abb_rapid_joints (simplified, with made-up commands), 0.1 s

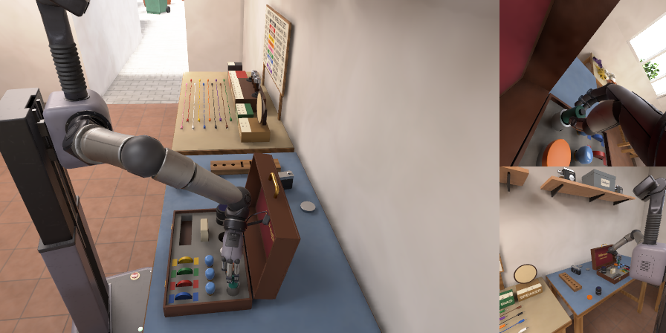R joints 130 59 10 92 78 84 -35, 377 -505 95, -9 -18 -98, -48 -86 20, 18, tips 13 24 104, 20 54 105, 5 56 105, -8 36 47. Torso joints 832. Base. Camera 194 -1010 803, 32 77 -56, 93 -36 4
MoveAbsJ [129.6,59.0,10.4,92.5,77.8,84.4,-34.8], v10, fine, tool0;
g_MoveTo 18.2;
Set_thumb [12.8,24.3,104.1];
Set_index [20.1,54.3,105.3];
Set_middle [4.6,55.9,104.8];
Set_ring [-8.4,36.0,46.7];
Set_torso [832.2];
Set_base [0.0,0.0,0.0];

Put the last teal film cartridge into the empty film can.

MoveAbsJ [130.2,60.0,10.7,92.6,78.3,83.4,-35.6], v40, fine, tool0;
g_MoveTo 3.6;
Set_thumb [14.0,34.9,101.3];
Set_index [19.6,49.8,104.0];
Set_middle [4.6,51.3,103.2];
Set_ring [-8.4,35.8,47.0];
Set_base [0.0,-0.1,0.0];
